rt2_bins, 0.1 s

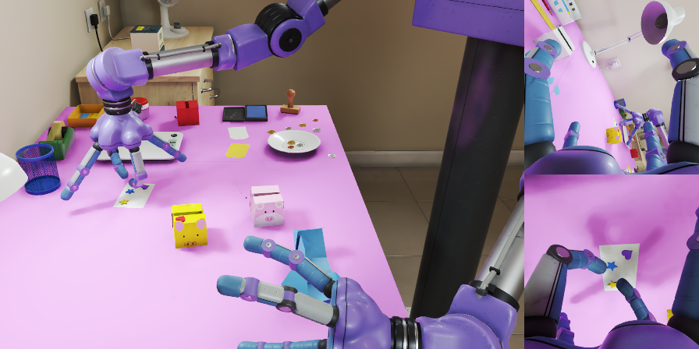R 691 -505 779, 0 0 -100, 6 100 0, 30, tips 0 -24 163, 146 0 157, 0 25 163, -146 0 158. L 853 106 900, 62 -78 0, 32 26 91, 195, tips 0 110 179, 110 0 179, 0 -110 179, -110 0 179. Camera 1132 450 1359, -59 -65 -49, -74 67 0

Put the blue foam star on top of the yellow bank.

0 128 128 123 128 128 128 216 128 128 128 128 128 128 128 128 128 128 128 128 128 128 128 128 128 128 0 128 128 128 128 128 128 128 128 128 128 128 128
